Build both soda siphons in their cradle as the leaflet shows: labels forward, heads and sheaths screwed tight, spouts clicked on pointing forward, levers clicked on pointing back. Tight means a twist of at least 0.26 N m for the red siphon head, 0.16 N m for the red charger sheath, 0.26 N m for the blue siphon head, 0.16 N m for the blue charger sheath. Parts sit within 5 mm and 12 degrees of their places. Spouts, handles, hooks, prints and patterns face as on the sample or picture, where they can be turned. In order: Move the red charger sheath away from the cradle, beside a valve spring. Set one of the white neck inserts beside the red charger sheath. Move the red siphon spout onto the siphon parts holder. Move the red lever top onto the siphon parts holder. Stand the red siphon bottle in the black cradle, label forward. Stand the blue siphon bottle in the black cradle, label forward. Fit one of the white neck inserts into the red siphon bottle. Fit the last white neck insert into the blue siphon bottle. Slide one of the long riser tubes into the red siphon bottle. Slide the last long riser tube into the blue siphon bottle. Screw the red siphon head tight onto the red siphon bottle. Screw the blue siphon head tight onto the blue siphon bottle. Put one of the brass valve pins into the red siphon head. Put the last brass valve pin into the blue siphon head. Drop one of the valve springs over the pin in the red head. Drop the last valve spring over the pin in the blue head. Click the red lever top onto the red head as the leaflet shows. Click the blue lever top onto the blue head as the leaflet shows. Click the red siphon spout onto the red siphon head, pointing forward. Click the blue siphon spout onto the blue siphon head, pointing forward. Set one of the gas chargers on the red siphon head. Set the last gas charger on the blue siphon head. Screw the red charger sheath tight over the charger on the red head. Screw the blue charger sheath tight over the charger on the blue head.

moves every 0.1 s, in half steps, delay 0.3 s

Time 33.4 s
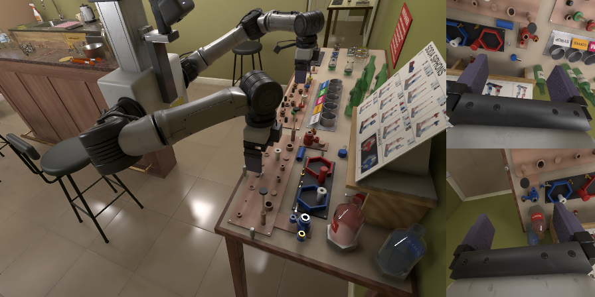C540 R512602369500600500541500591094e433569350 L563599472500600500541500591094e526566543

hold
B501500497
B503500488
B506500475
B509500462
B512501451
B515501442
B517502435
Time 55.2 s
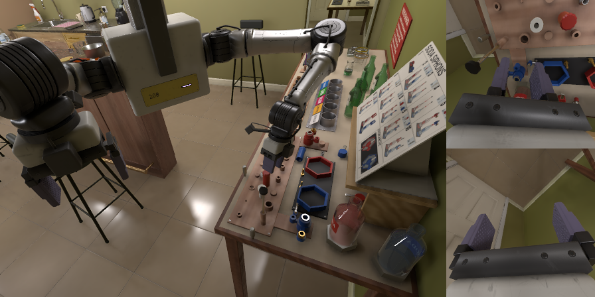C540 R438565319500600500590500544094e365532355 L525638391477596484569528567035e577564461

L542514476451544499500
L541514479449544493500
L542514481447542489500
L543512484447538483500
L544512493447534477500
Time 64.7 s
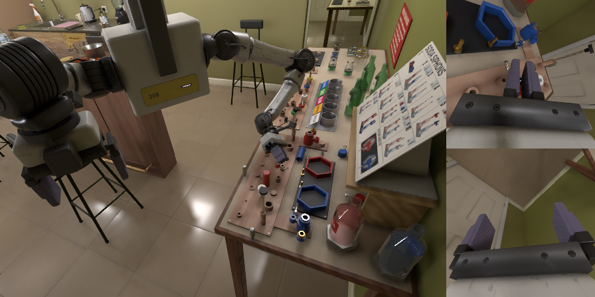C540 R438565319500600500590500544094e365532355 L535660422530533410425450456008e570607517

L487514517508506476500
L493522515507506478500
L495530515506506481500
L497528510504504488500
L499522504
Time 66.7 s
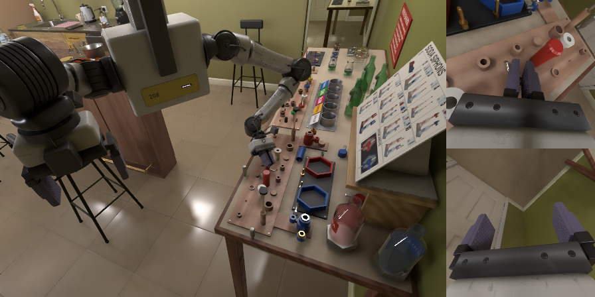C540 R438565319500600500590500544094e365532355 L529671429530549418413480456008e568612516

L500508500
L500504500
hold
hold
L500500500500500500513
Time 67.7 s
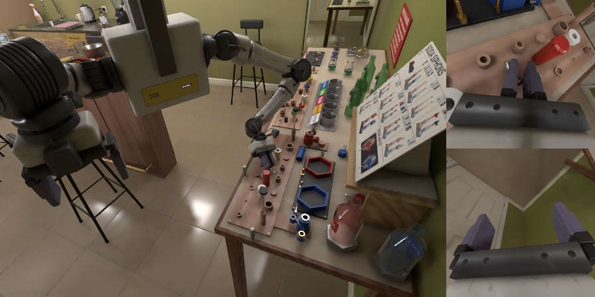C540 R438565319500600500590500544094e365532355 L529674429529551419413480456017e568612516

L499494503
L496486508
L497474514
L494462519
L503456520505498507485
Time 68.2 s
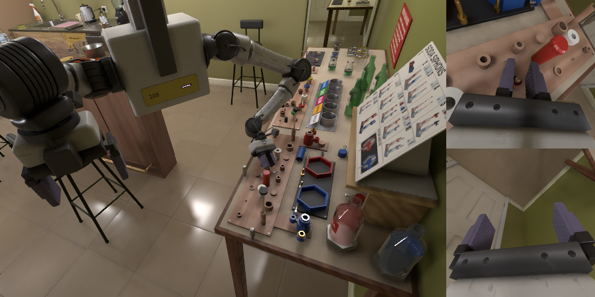C540 R438565319500600500590500544094e365532355 L529673429529551419413479456021e568612516

L521456516511496517500
L546458509517492528500
L567460503522488537500
L575460502526486542500
L575460502523484541500
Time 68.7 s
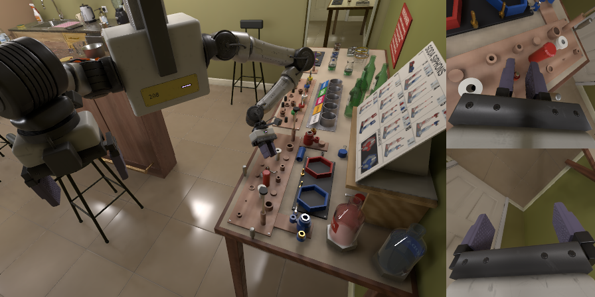C540 R438565319500600500590500544094e365532355 L533661434525560424417473451021e573597521

L572458506518480538500
L577450513506470534500
L582440521494462530500
L587436528482458528500
L582438528475456526500
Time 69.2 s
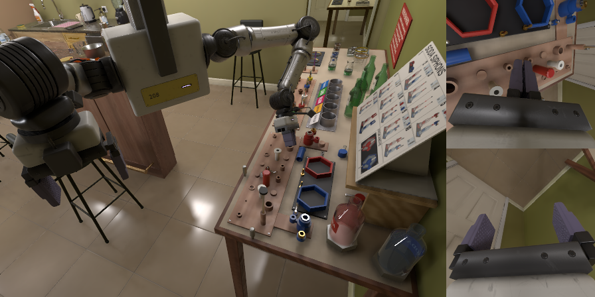C540 R438565319500600500590500544094e365532355 L551651435512578438438458434002e575576527

L576448521475458524500e469460543
L565464508473460520500
L548492480470462517500
L534520454466462512500
L526536435462462512500
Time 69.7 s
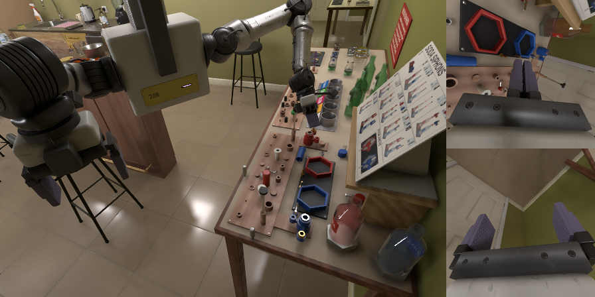C540 R438565319500600500590500544094e365532355 L573635441519569430479433428002e568556539

L521542429457464511500
L520548427462468512500
L519552429470472511500
L520552437483476511500
L519552446495478508500
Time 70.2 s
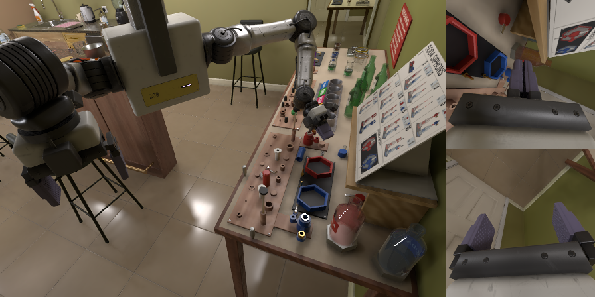C540 R438565319500600500590500544094e365532355 L582642427538547420510412454002e573571532

L521550452501480508500
L519550453503482508500
L522548454504484505500
L522546454504484505500
L525542457504484505500
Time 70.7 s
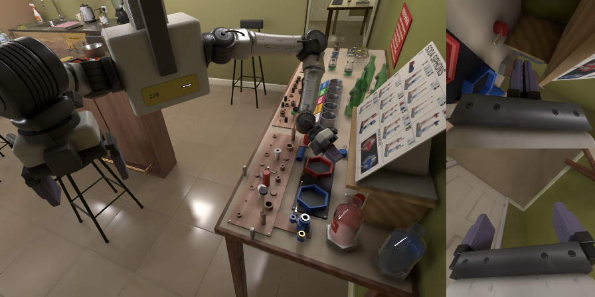C540 R438565319500600500590500544094e365532355 L588656411551542425526409467002e579585510

L527536458503484503500
L531530461505486502500
L531526463505488502500
L535522466504490501500
L535520466504490499500
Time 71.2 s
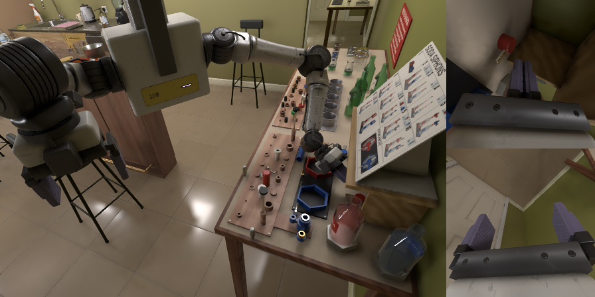C540 R438565319500600500590500544094e365532355 L594667399559546434534411469002e579594494

L535518466504490499500
L533518467504490501500
L527516473504490501500
L519510482
L510504492
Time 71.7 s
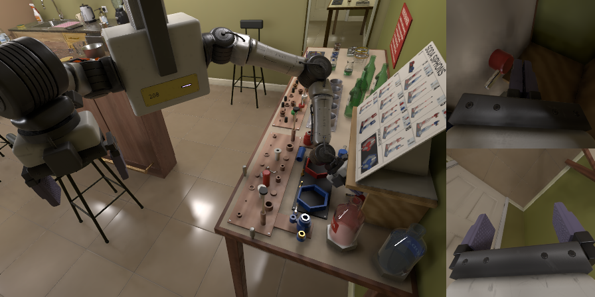C540 R438565319500600500590500544094e365532355 L605674388566549443538413468002e576601479

L504502499500498500500
hold
hold
L499504496500502500500
L498508494502504499500
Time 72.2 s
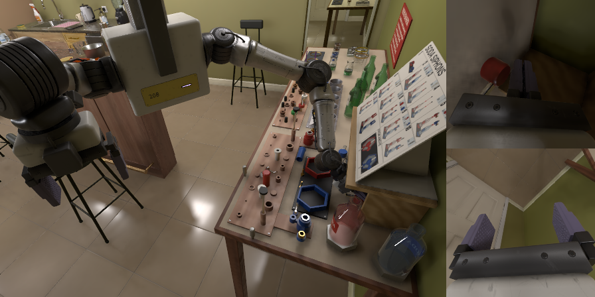C540 R438565319500600500590500544094e365532355 L607675386568550446539413469002e575602475

L491510503503502503500
L481508513506500506500
L476506522508500510500
L472506523509502512500
L472508523510500511500
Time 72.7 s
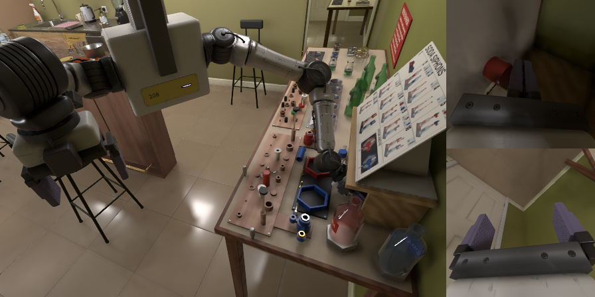C540 R438565319500600500590500544094e365532355 L606677386566552446540415466001e575602476

L472508523510500511500
L471508525509500512500
L473506525509500512500e507484508
L484502514507500508500
L493498505506500504500
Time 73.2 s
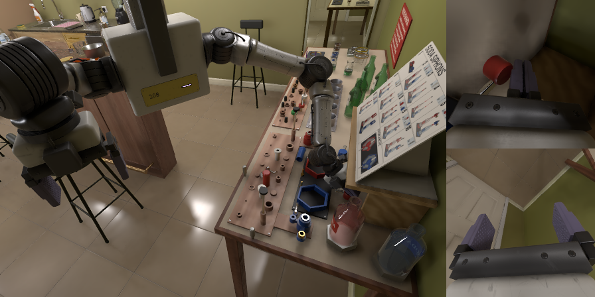C540 R438565319500600500590500544094e365532355 L599677391561562450547421460001e577599479

L498496501
hold
hold
hold
L493492505
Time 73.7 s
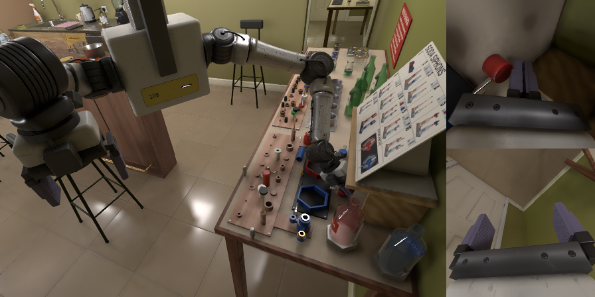C540 R438565319500600500590500544094e365532355 L596677394558567453551426457002e578596480

L487484511
L478474521
L465464527500500500540
L452456537500500500540
L442452546499500503540
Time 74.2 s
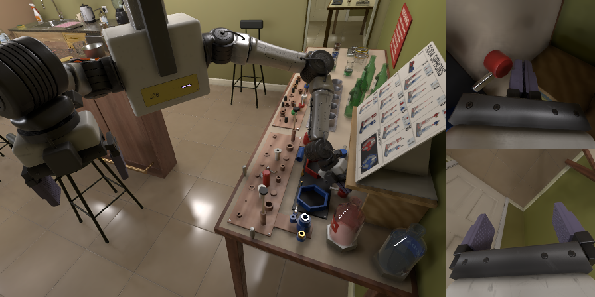C540 R438565319500600500590500544094e365532355 L594674396558567453551426457002e578595482

L437454550494492506540
L442462545488482513540
L465480526477468525540
L490496508470456534535e498502507
L509506495467448538500e498506494
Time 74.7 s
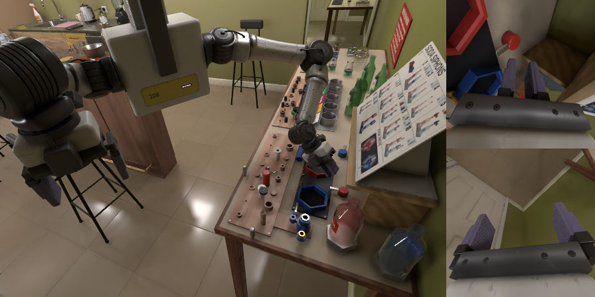C540 R438565319500600500590500544094e365532355 L580662407557567453555426462022e580590493

L514514486467446538500e498510490
L518518485466446536500
L520516484466446536500
L521516486466444536500
L520516484468444535500
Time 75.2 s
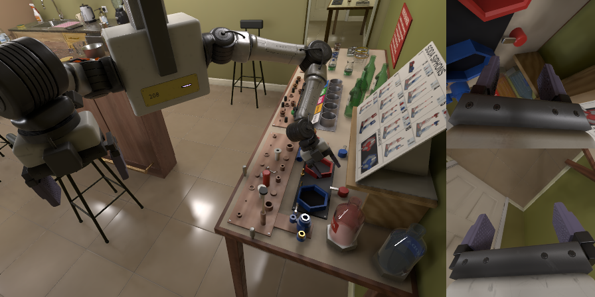C540 R438565319500600500590500544094e365532355 L579662407554572458583445512062e580591495

L520516484469444532500
L520516484470446530500
L522524484475456524500
L524530483481468518500e495514481
L520526484491482510500e496510482
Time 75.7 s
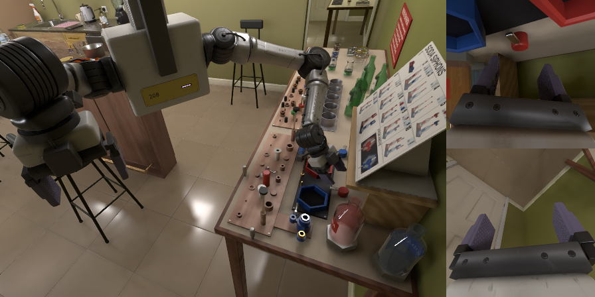C540 R438565319500600500590500544094e365532355 L585667403551578463570488571062e578597492

L515518488497492503500
L507512495
hold
hold
L504504499500502500500
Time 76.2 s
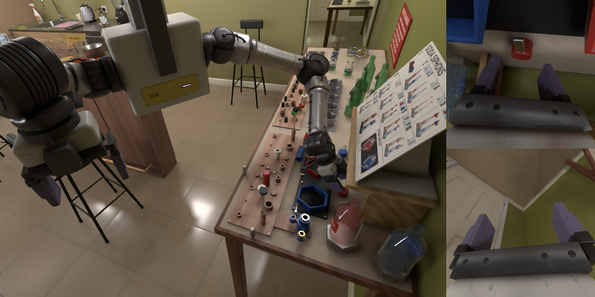C540 R438565319500600500590500544094e365532355 L590673399550579465557500582062e577600488

L507510495500504500500
L510518492
L514522491500502500500
L512522491
L509516495
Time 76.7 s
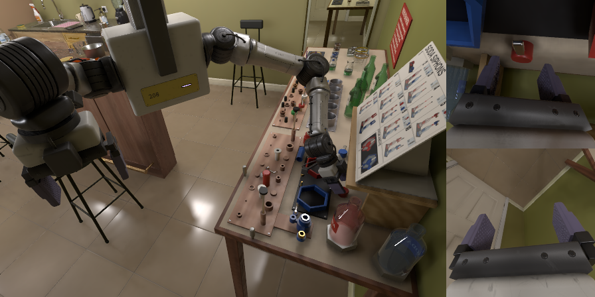C540 R438565319500600500590500544094e365532355 L591675398550579464559500581062e577602487

L505508496
hold
hold
L500500500500500500466
hold
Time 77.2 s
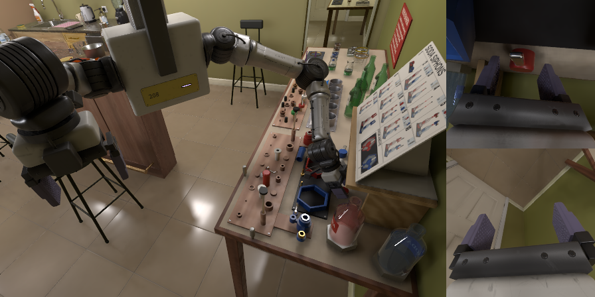C540 R438565319500600500590500544094e365532355 L593679397549579464559500581062e576604485

hold
hold
hold
hold
hold
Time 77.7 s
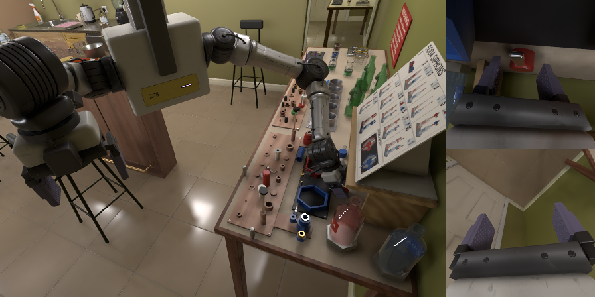C540 R438565319500600500590500544094e365532355 L593679397549579464559500581049e576604485

hold
hold
L500500500500500500494
hold
hold
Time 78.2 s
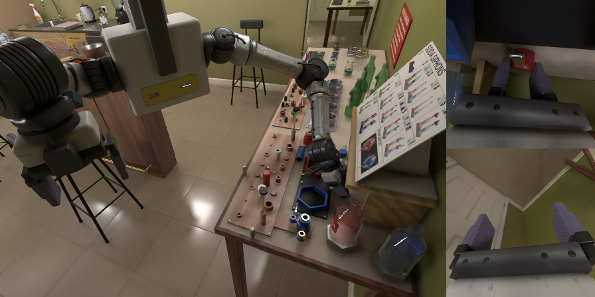C540 R438565319500600500590500544094e365532355 L593679397549579464559500581033e576604485

hold
hold
hold
L497490503
L490480508
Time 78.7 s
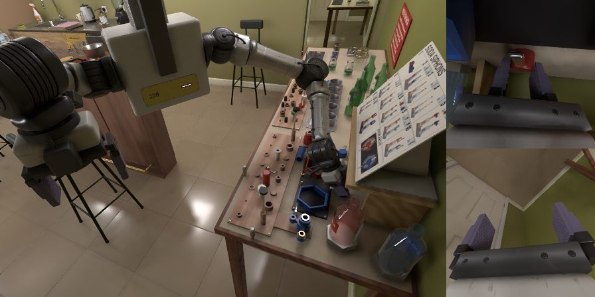C540 R438565319500600500590500544094e365532355 L593679397549579464559500581033e576604485

L483466517500504500500
L475456524501508502500
L467458538503516503500
L461468546503524503500
L457474552503528503500
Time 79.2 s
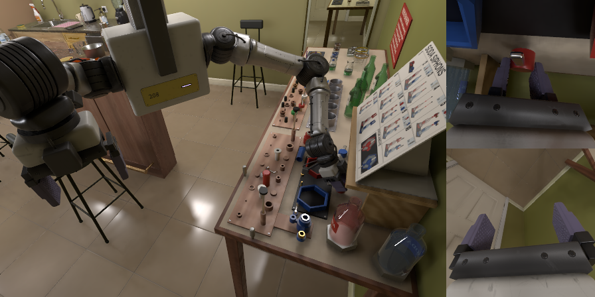C540 R438565319500600500590500544094e365532355 L590672400548579462562500579033e577600490

L454472555503530503500
L453470558503532503500
L453470558503534503500
L455472557501534502500
L455472557499532503500
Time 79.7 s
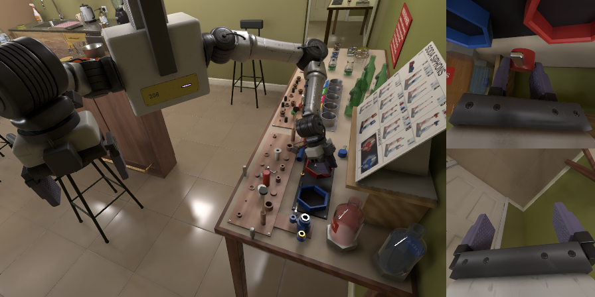C540 R438565319500600500590500544094e365532355 L578663414535582454580500560033e579589507

L453470558498532501500
L453470558498532501500
L452474560496532499500
L449480563496532499500
L444502569496528499500
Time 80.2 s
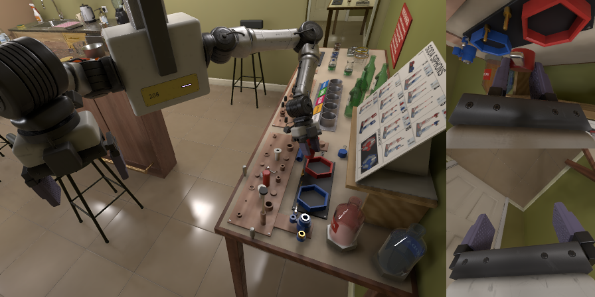C540 R438565319500600500590500544094e365532355 L566656429520582446594500535033e577580520

L442526574495522498500
L445550571496512499500
L454568561498504501500
L465572545500502500500
L476564532
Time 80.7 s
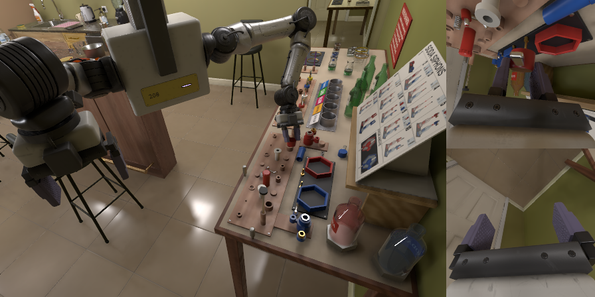C540 R438565319500600500590500544094e365532355 L550659449507579439599500511033e572568534

L485546518
L495530508
L501514502
hold
hold
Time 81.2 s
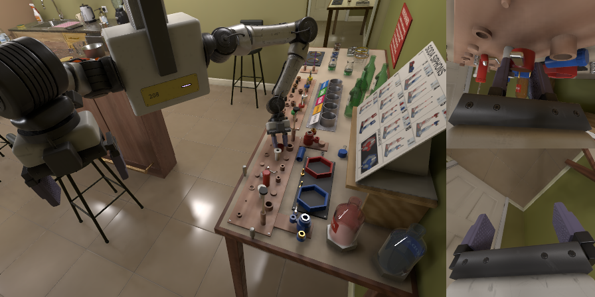C540 R438565319500600500590500544094e365532355 L544673457506579439599500510033e574576530

L502502499497500499500
L501506497
L499510498
L500512500
L500512500
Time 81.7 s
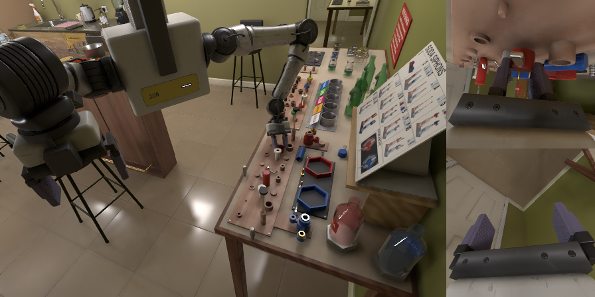C540 R438565319500600500590500544094e365532355 L544674457506578438599500510033e574577529

L500508500
hold
hold
hold
L500500500500500500510
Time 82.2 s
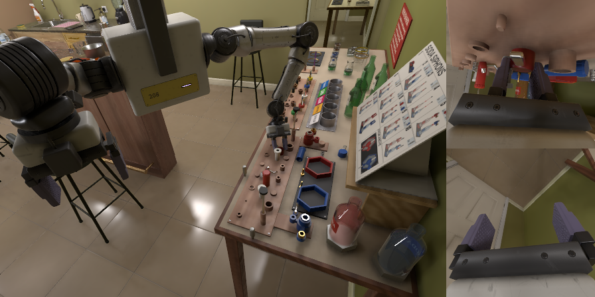C540 R438565319500600500590500544094e365532355 L544677457506578438599500510033e574579528

L500500500500500500509
hold
hold
hold
hold
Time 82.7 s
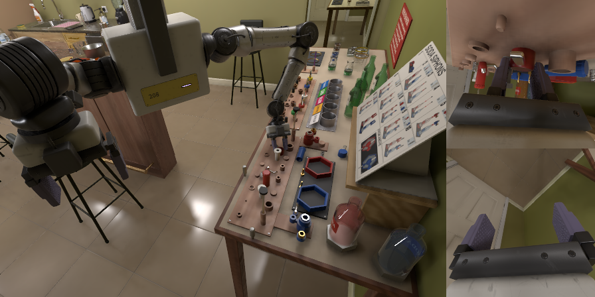C540 R438565319500600500590500544094e365532355 L544677457506578438599500510040e574579528

L501494502
L499486504
L499472509
L498456513
L502446506499500498515
